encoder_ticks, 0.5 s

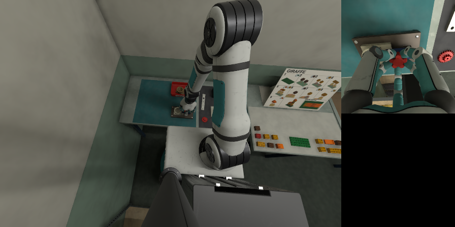R joints -17 37 136 1 6 166, 374 100 844, 0 0 -100, -87 -49 0, 24, tips 0 -20 146, 18 -6 147, 12 16 146, -12 16 146, -19 -6 146. Torso joints 768. Base. Camera -2 192 1689, 37 2 -93, 7 -100 0
1850,2471,3600,2064,2122,3942,24,0,-20,146,18,-6,147,12,16,146,-12,16,146,-19,-6,146,768,0,0,2048

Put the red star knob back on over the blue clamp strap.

1849,2468,3600,2055,2126,3939,33,0,-26,146,25,-8,146,16,21,146,-16,21,146,-25,-8,146,768,0,0,2048
